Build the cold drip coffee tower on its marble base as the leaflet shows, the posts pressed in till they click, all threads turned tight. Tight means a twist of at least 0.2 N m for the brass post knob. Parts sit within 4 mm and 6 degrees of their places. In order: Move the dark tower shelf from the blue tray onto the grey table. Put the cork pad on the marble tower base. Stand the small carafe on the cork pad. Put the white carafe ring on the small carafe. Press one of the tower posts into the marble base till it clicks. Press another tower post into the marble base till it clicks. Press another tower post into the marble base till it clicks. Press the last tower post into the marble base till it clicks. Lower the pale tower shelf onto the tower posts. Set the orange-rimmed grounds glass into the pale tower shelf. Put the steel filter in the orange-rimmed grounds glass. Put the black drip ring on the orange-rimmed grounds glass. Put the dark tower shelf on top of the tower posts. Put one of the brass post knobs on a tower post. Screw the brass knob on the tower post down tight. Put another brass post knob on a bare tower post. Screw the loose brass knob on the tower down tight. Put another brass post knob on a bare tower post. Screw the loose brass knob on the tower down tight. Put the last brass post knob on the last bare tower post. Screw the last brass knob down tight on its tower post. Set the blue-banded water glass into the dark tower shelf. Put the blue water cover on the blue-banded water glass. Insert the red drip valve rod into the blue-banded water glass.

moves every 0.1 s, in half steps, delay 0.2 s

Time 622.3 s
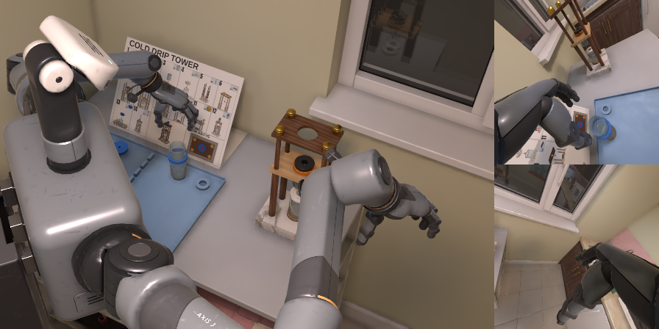C547 R566735428500600500591500541096t517487622i529606623m506607625r482607621e510692331 L453833599499600501400499501068t517496623i527411624m506411625r487460566e381744540

R500548500e500544500 L500548500e501546498
R500552500e500544500 L500550500e503548499
R500546500e500544500 L500546500e501544498
R500532500e500540500 L500534500e496536500
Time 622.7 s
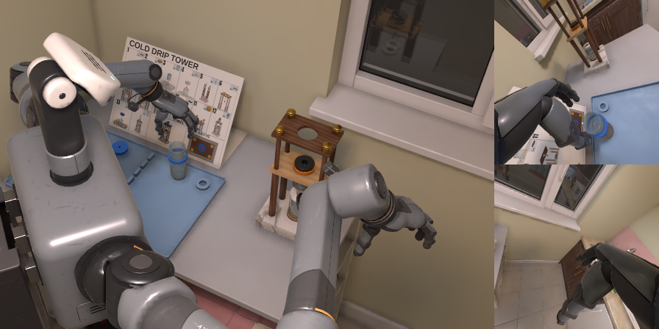C547 R566745428500600500591500541096t517487622i529606623m506607625r482607621e510701331 L453844599499600501400499501068t517496623i527411624m506411625r487460566e381753540

R500516500e500524500 L501516498e496520500
hold
hold
L500500500
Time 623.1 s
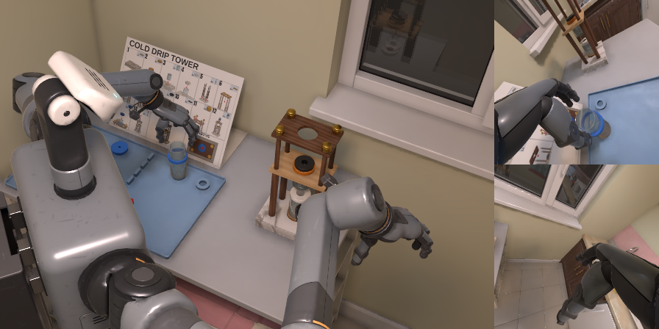C547 R566748428500600500591500541096t517487622i529606623m506607625r482607621e511707332 L453847599499600501400499501068t517496623i527411624m506411625r487460566e381758540

hold
R500500500
L500512500
L501524498
L502532496
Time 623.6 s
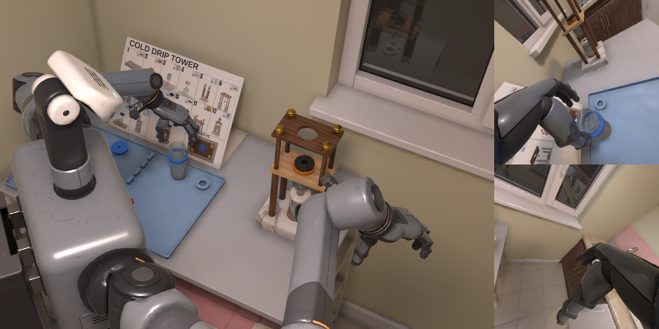C547 R566748428500600500591500541096t517487622i529606623m506607625r482607621e511707332 L453847599499600501400499501068t517496623i527411624m506411625r487460566e381759540

L501536498
L501528498
L500518500
L500510500
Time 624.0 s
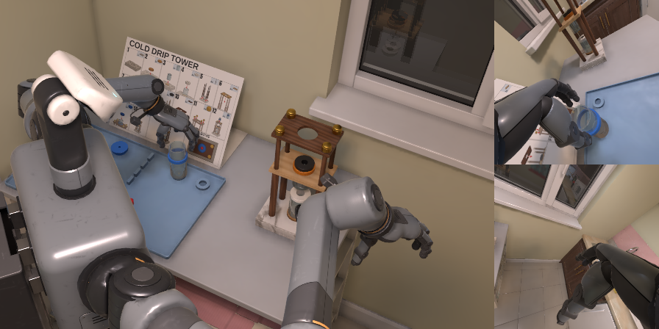C547 R566748428500600500591500541096t517487622i529606623m506607625r482607621e511707332 L453854598499600500400499501068t517496623i527411624m506411625r487460566e384763539

hold
hold
hold
hold
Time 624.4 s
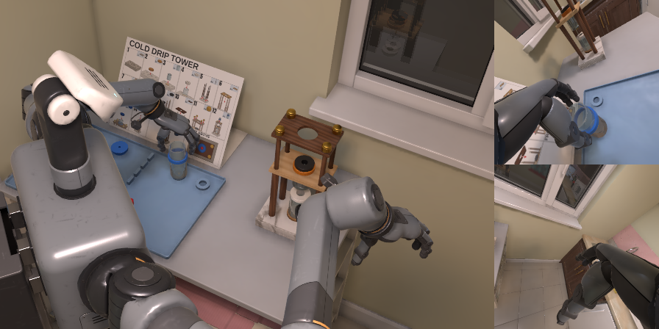C547 R566748428500600500591500541096t517487622i529606623m506607625r482607621e511707332 L453856598499600501400499501068t517496623i527411624m506411625r487460566e385764539

hold
hold
L498498499
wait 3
Lt500494500i499506500m500504500
Lt500489500i499511500m500510500
Lt500487500i499513500m500512500
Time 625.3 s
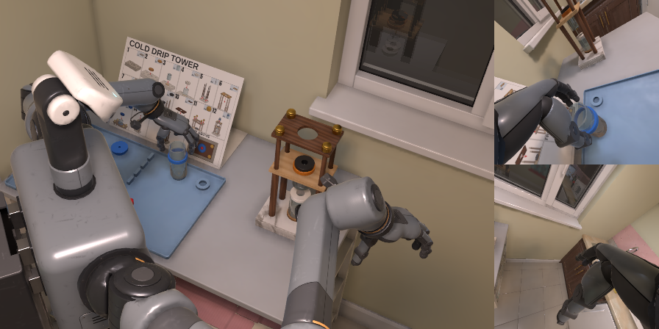C547 R566748428500600500591500541096t517487622i529606623m506607625r482607621e511707332 L453856598499600501400499501066t517495623i527412624m506412625r487460566e385764539

Lt500488500i499512500m500512500
Lt500490500i499511500m500512500
Lt500497500i500501500m500501499
Lt501489498i500503499m500502498r500500497
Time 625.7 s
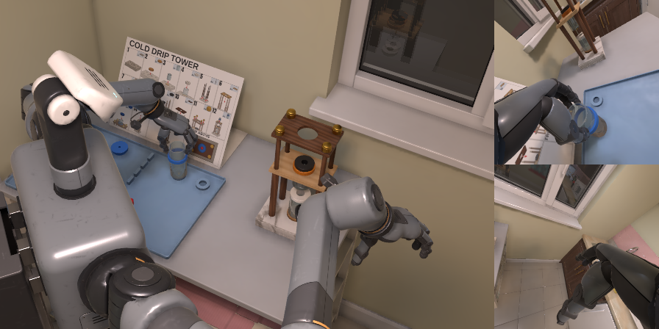C547 R566748428500600500591500541096t517487622i529606623m506607625r482607621e511707332 L453856598499600501400499501045t517486624i526424625m506424625r487460566e385764539

Lt502481497i500506499m500505498
Lm500507498r500500497
L503494499t501482497i499511499m500510498r500500497
L505484498t501482497i499512498m500511498r500500497
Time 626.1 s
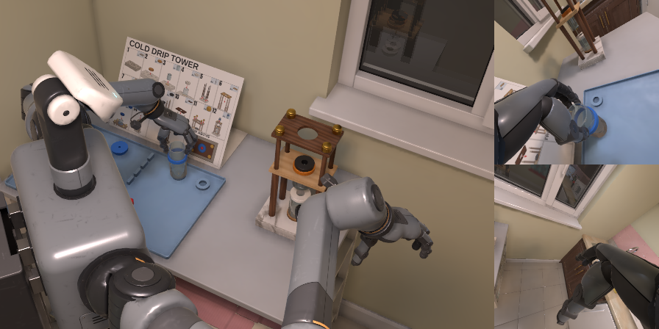C547 R566748428500600500591500541096t517487622i529606623m506607625r482607621e511707332 L453856598499600501400499501045t517484623i526422625m506422625r487460564e385764539

L510466496503498499500r500500497
L520448489i499511498r500500497
R499500497 L530430484500498500500
L541418480500496500500t502481497r500499497e482442517
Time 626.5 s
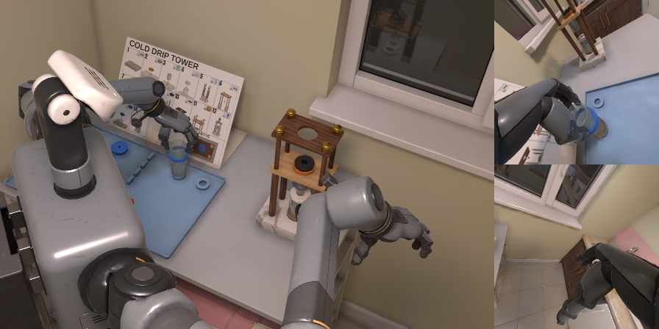C547 R566748429500600500591500541096t517487622i529606623m506607625r482607621e511707332 L455851597499600502400499500044t517484623i526424625m506423625r487459560e381760539

L547412476500496500500e486432518
L549410475498496499500
L549408475498494499500r500499499
L547410474499494502500
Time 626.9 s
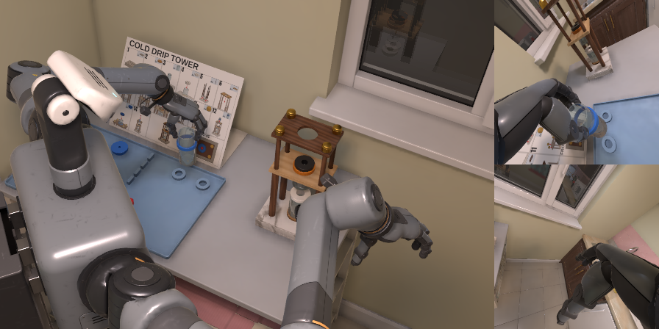C547 R566748428500600500591500541096t517487622i529606623m506607625r482607621e510707331 L466830592500600501400500497044t517484624i526424625m506423625r487459557e378746543

L549408475500496500500
L552408474500496500500e511444511
L552410474500496500500e514444512
L554412474498496499500e520452510
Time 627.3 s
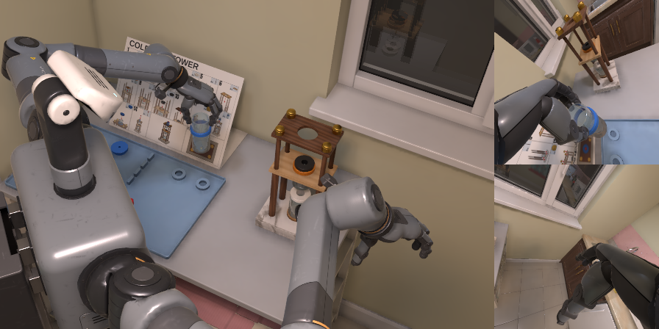C547 R566748428500600500591500541096t517487622i529606623m506607625r482607621e510707331 L475813587499600501400499493044t517484624i526424625m506423625r486458557e379733546

L554412474498494499500e522458509
L554412474500494500500e523458507
L553412472500496500500e527458507
L553412472500496500500e530454506
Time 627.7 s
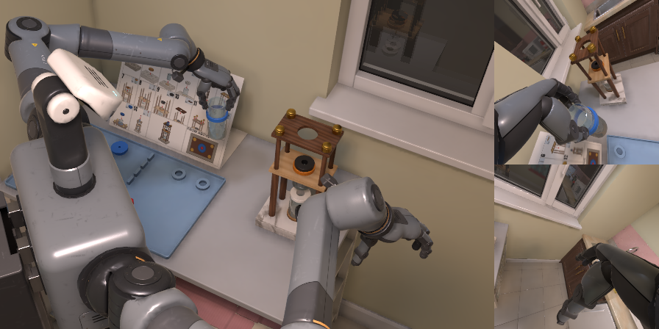C547 R566749428500600500591500541096t517487622i529606623m506607625r482607621e510707331 L487794582499600501401499489044t517484624i526424625m506423625r486458557e384723548

L553412472500496500500e532466507
L554412473500496500500e531482508
L554414474500496500500e533508514
L554414474501496498500
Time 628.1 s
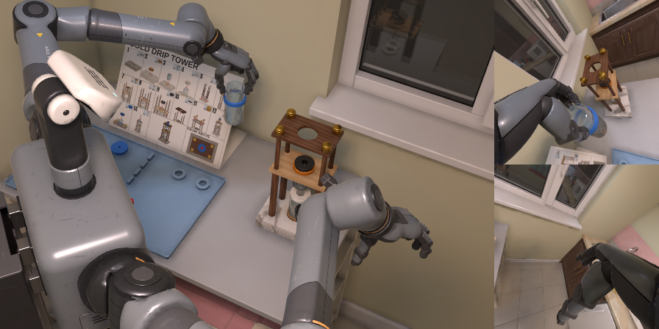C547 R566749428500600500591500541096t517487622i529606623m506607625r482607621e510707331 L499775575499600501401499486044t517484624i526424625m506423625r486458557e391716549

L554412473499496497500
L554416473500496500500
L556428473500496500500
L560446470501496498500
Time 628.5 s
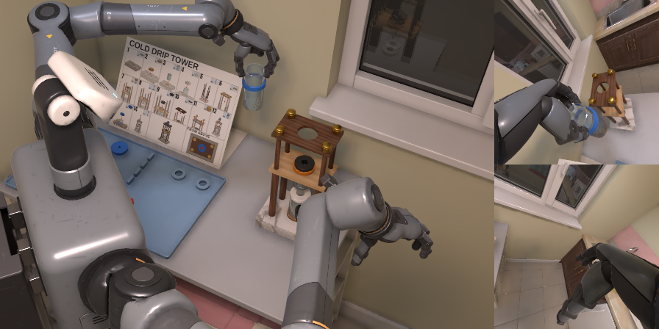C547 R566748428500600500591500541096t517487622i529606623m506607625r482607621e510707332 L512754569499600501402499482044t517484624i526424625m506423625r486458557e401723553

L563478467501496498500
L566512466501496498500
L570542466501496498500
L569560468501496498500
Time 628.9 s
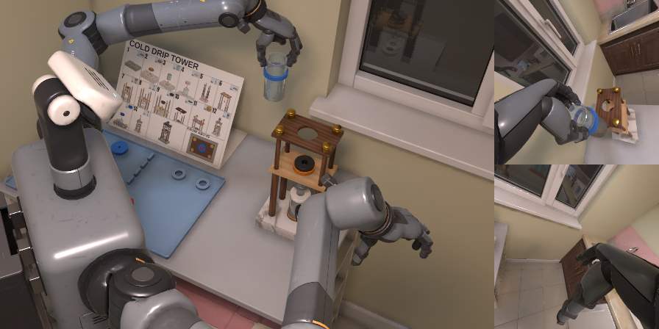C547 R566748428500600500591500541096t517487622i529606623m506607625r482607621e510707331 L526749562499600500402499478044t517484624i526424625m506423625r486458557e417730555

L560560470500496500500
L549548475501496498500
L534534481
L518520488
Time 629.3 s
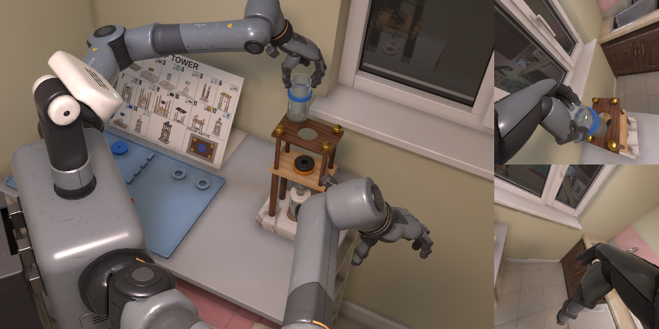C547 R566749428500600500591500541096t517487622i529606623m506607625r482607621e510707331 L538760557499600500403499476044t517484624i526424625m506423625r486458557e429738554

hold
L500500500
hold
hold
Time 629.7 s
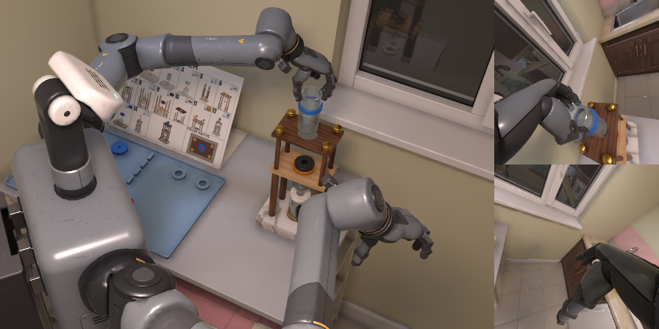C547 R566748428500600500591500541096t517487622i529606623m506607625r482607621e510707331 L542764555500600501403500475044t517484624i526424625m506423625r486458557e431739553

L500500500
L501502503499498502500
L502506505
L503508503
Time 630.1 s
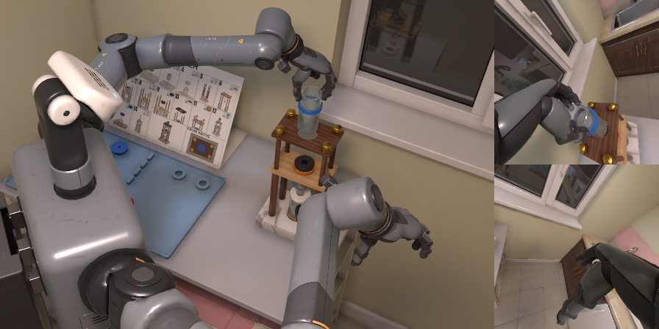C547 R566748428500600500591500541096t517487622i529606623m506607625r482607621e510707331 L542765555499600501403499475044t517484624i526424625m506423625r486458557e431739553

L503510503498500499500t503481497m500509498r500499500
L503510503
L501510503
L500510500
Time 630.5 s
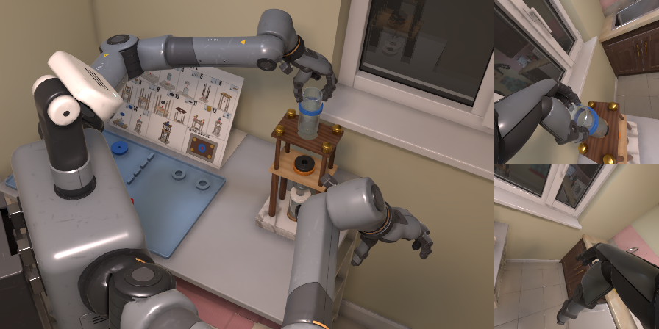C547 R566748428500600500591500541096t517487622i529606623m506607625r482607621e510707331 L543767556499600500403499474044t517484624i526424625m506423625r486457557e432740553

L500508500
L500508500
hold
L498500499499498502500
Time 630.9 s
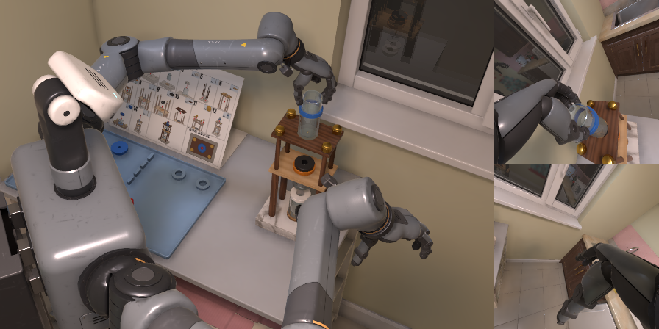C547 R566748428500600500591500541096t517487622i529606623m506607625r482607621e510707331 L543769556499600500403499474044t518484624i526424625m506424625r486457557e432741553

hold
L501498498500500500500
hold
hold
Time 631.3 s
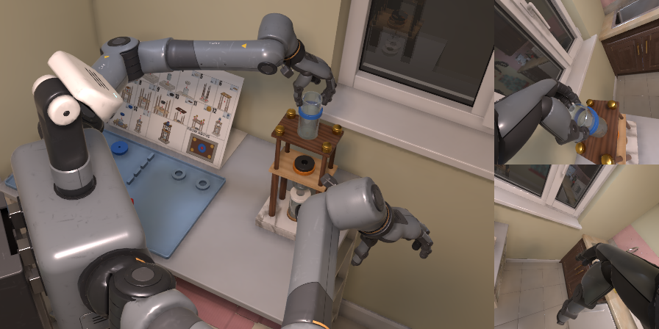C547 R566748428500600500591500541096t517487622i529606623m506607625r482607621e510707331 L543770556498600499404498474044t518484624i526424625m506424625r486457557e432741552

L498504499
L498512499
L500522500
L500532500
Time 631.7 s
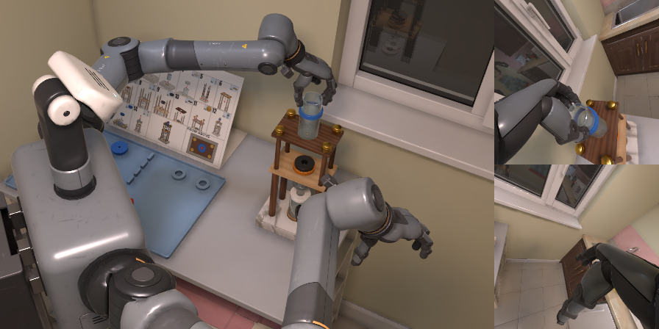C547 R566748428500600500591500541096t517487622i529606623m506607625r482607621e510707331 L543770556499600499403499474044t518484624i526424625m506424625r486457557e432742552

L500540500500502500500
L500542500501502498500
L500540500
L499536497t501480497
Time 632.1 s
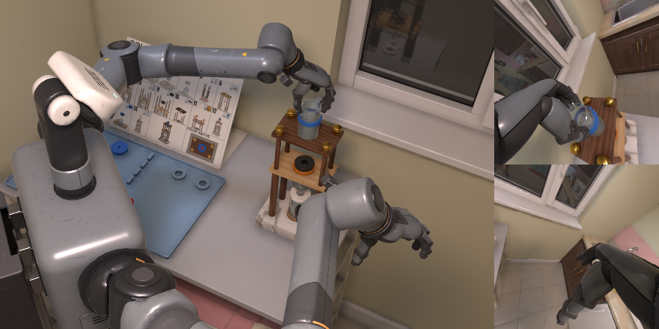C547 R566748428500600500591500541096t517487622i529606623m506607625r482607621e510707331 L543779556499600500403499475044t518484624i526424625m506424625r486457557e431745552

L498524499
L500514500
L500506500
hold
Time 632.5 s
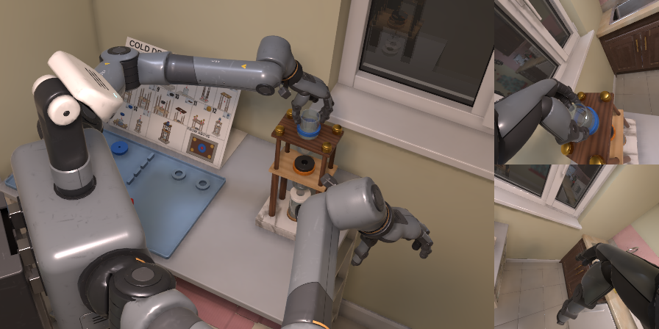C547 R566748428500600500591500541096t517487622i529606623m506607625r482607621e510707331 L543785556499600500403499475044t517484624i526424625m506423625r486457557e430748551

hold
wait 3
L500502500
L500508500
L500510500
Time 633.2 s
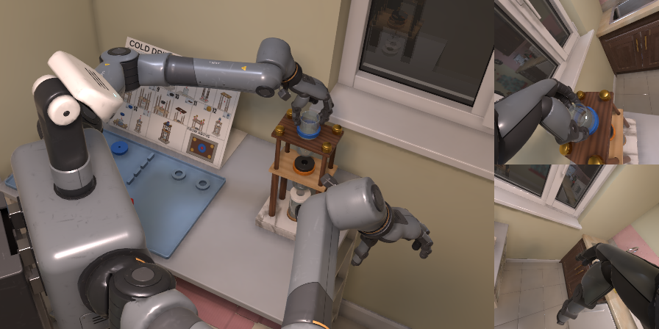C547 R566748428500600500591500541096t517487622i529606623m506607625r482607621e510707331 L543786556499600500403499475044t517484624i526424625m506423625r486457557e430748551

L500506500
hold
L500502500
hold
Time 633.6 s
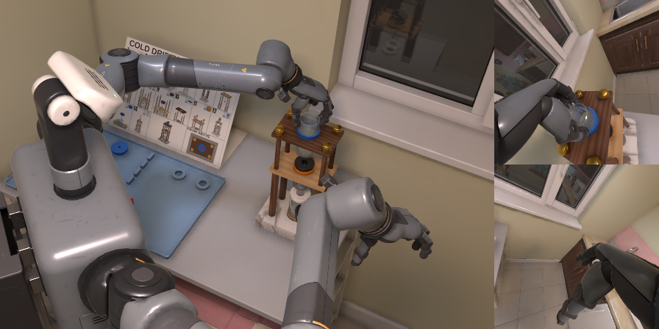C547 R566748428500600500591500541096t517487622i529606623m506607625r482607621e510707331 L543787556499600500403499475047t517486624i526423625m506422625r486457557e430748551

Lt501484497i500508499m500507498
Lt500494500i500503500m500503500
Lt500501500i500499500m500499500
Lt500501500i500499500
L500504500t500501500i500498500m500498500
Lt500502500i500498500m500498500
Lt500505500i500495500m500494500r500500501
Lt500510500i501490500m500490500r500501505
Lt500508500r500503507
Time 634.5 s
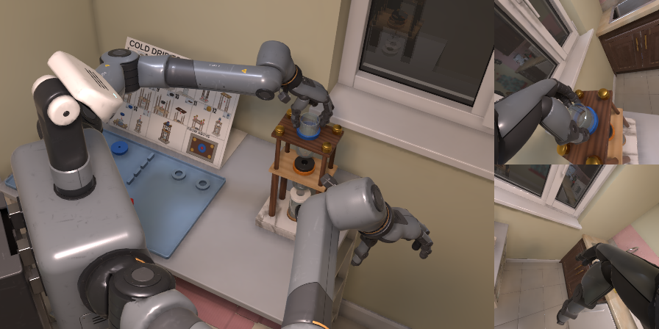C547 R566748428500600500591500541096t517487622i529606623m506607625r482607621e510707331 L543788556499600500403499475051t517488624i527420625m506420625r486457557e430749551

Lr500502507
L498498499t500501500r500501505
L500492500
L500484500r500500502
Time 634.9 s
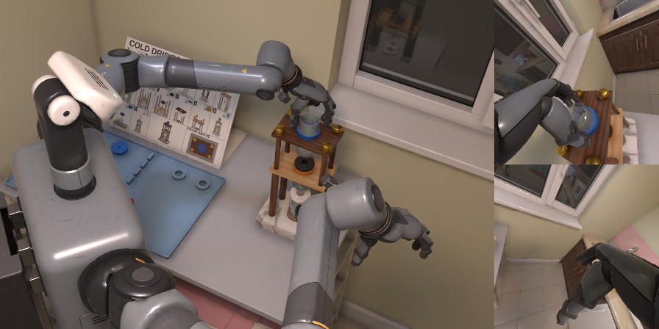C547 R566748428500600500591500541096t517487622i529606623m506607625r482607621e510707331 L543787556499600500403499475068t516496624i527412625m506411625r487459565e430749551

L500470500
L497456501500498500500
L489452506500494500500e493474508
L476458512500488500500
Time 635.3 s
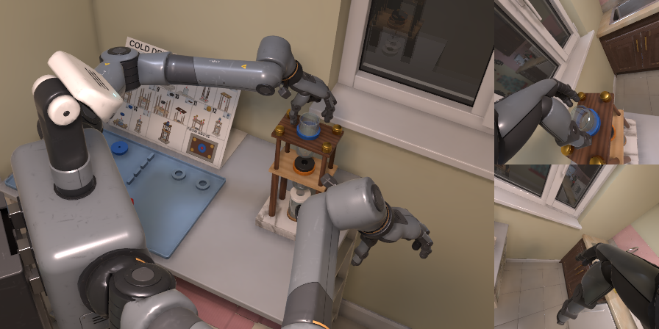C547 R566748428500600500591500541096t517487622i529606623m506607625r482607621e510707331 L543780556500600500404500474068t516496624i527411625m506411625r487459566e430746552

L457474521500482500500
L438496531500476500500
L423518540500472500500
L413530544500470500500
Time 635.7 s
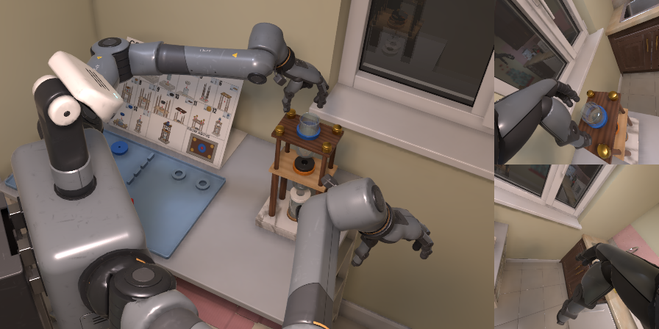C547 R566749428500600500591500541096t517487622i529606623m506607625r482607621e510707331 L534776560500600500408500462068t516496624i527411625m506411625r487459566e422742554

L410536545499470502500
L408540547499470502500
L409540547500470500500e426450491
L410538545500468500500e432436487
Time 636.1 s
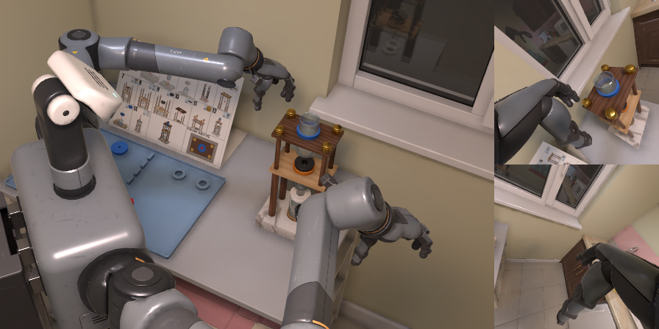C547 R566748428500600500591500541096t517487622i529606623m506607625r482607621e510707331 L512784572500600500420500439068t516496624i527411625m506411625r487459566e404736554

L409538547499468502500
L408540547499468502500
L408538547500468500500
L411538544500470500500
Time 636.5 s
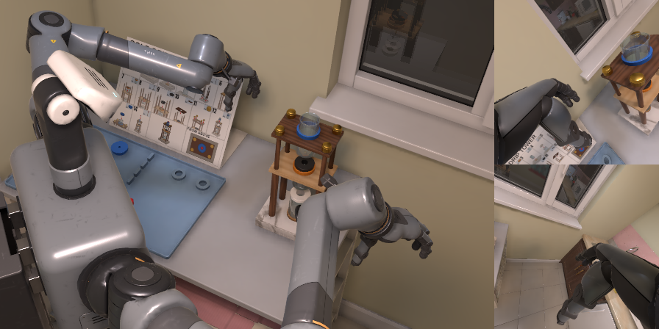C547 R566748428500600500591500541096t517487622i529606623m506607625r482607621e510707331 L494792581500600500435500424068t516496624i527411625m506411625r487459566e391721550

L412540542499470502500e532386470
L411540544499470502500
L412540546500468500500
L410548545500468500500
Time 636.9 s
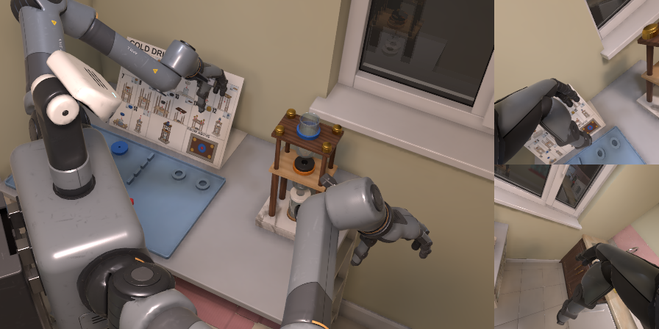C547 R566749428500600501591500541096t517487622i529606623m506607625r482607621e510707331 L473801592500600500456500410068t516496624i527411625m506411625r487459566e394698544

L416558541500468500500
L421564539500468500500
L429572536500468500500
L437578533502470501500
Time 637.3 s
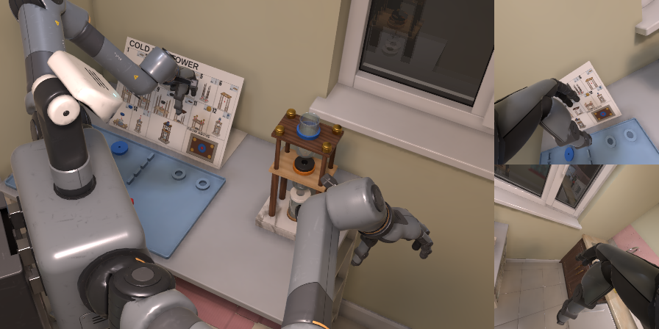C547 R566748428500600500591500541096t517487622i529606623m506607625r482607621e510707331 L457812600500600499476500403068t516496624i527411625m506411625r487459566e392702545

L436582530501470503500
L438580531500470500500
L438582531500470500500
L435582532502468501500
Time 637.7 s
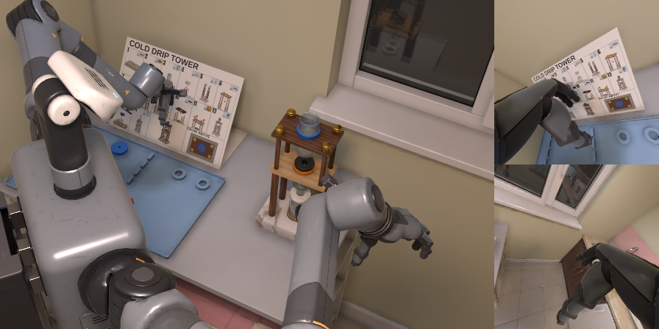C547 R566748428500600500591500541096t517487622i529606623m506607625r482607621e510707331 L441832608500600499502499400068t516496624i527411625m506411625r487459566e386719548

L438580531502468501500
L438582531500470500500
L438582531500470500500
L438582531502470501500
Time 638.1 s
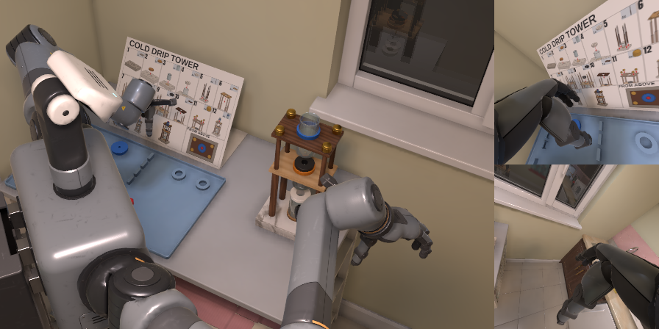C547 R566748428500600500591500541096t517487622i529606623m506607625r482607621e510707331 L426850614500600499525499403068t516496624i527411625m506411625r487459566e383737547

L437580533502468501500
L439580533502468501500
L445572529502474501500
L454560522502478501500
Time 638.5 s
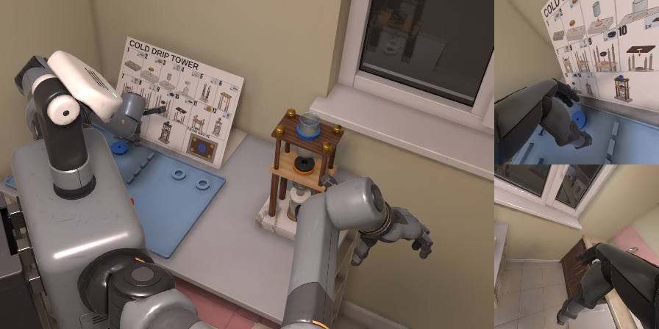C547 R566748428500600500591500541096t517487622i529606623m506607625r482607621e510707331 L414865621500600499545499411068t516496624i527411625m506411625r487459566e387756544

L467542517502484501500
L482526512503490499500
L493510508502494501500
hold
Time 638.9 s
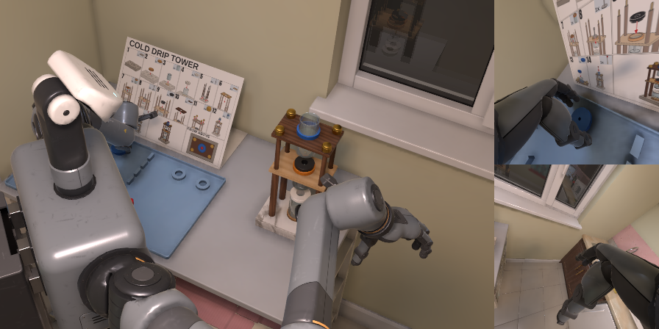C547 R566748428500600500591500541096t517487622i529606623m506607625r482607621e510707331 L406876624500600500556500417068t516496624i527411625m506411625r487459566e394768540

hold
hold
L494504498
L490510494502502501500
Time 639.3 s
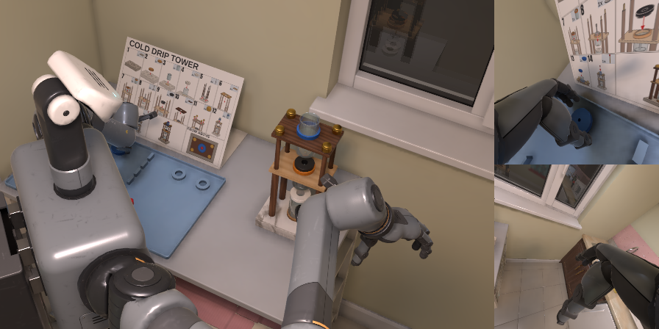C547 R566748428500600500591500541096t517487622i529606623m506607625r482607621e510707331 L406876625500600500557500418068t517496624i527411625m506411625r487459566e395769540

L492516493
L495520496
L500516500
L501512498
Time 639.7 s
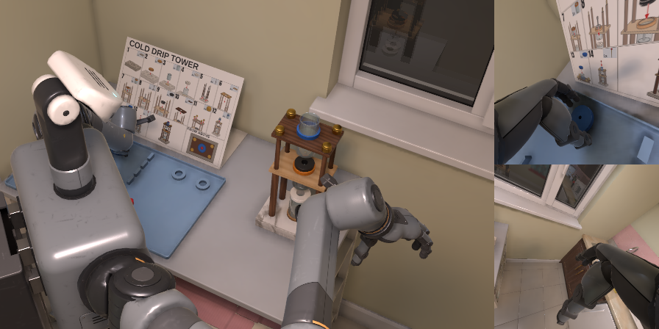C547 R566748428500600500591500541096t517487622i529606623m506607625r482607621e510707331 L404879624499600501556501417068t516496624i527411625m506411625r487459566e396771538

L500506500
hold
hold
hold
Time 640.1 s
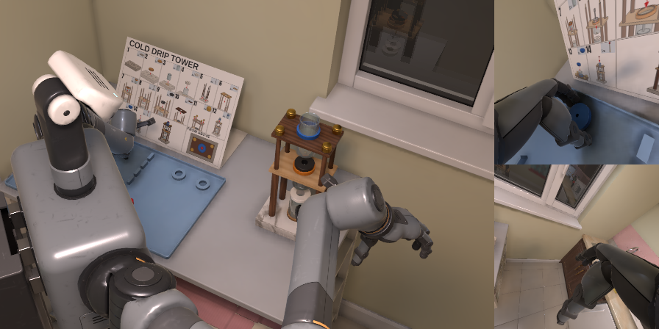C547 R566748428500600500591500541096t517487622i529606623m506607625r482607621e510707331 L405881624499600501556501417068t517496624i527411625m506411625r487459566e398773538

Lt500496500i500505500m500506500
Lt500491500i499511500m500511500
Lt500490500i499511500m500512500
Lt500490500i499512500m500513500
Lt500491500i500505500m500506500
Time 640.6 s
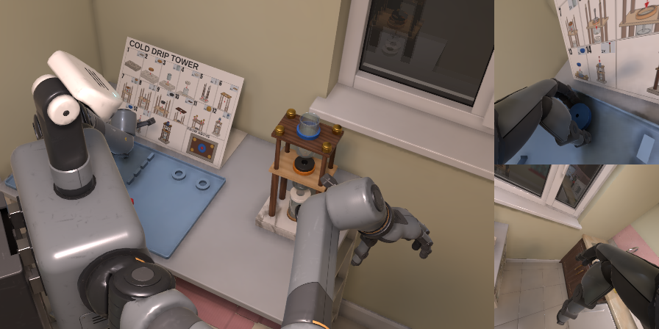C547 R566748428500600500591500541096t517487622i529606623m506607625r482607621e510707331 L405881624499600501556501417049t517488624i526422625m506422625r487459566e397773538

Lt500502500i500501500m500501500
Lt501491499i500504499m500504498r500500499
Lt502481496i499509498m500509496r500500497
Lt502473495i499512498m500512496
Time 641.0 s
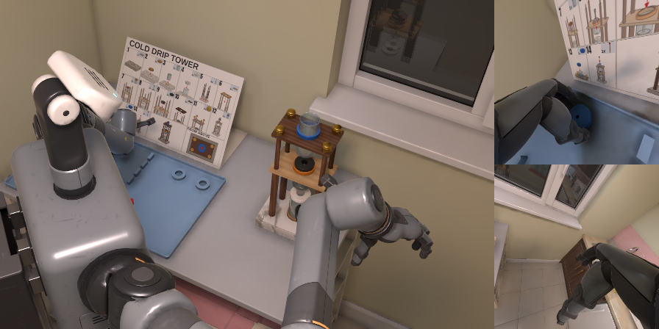C547 R566748428500600500591500541096t517487622i529606623m506607625r482607621e510707331 L405881624499600501556501417047t516488624i526423625m506425625r487459566e397773538

Li499512498r500500497
L501496498t502473494i499515497m500515496r500500497
L503490499
L508480497501504498500r500500497
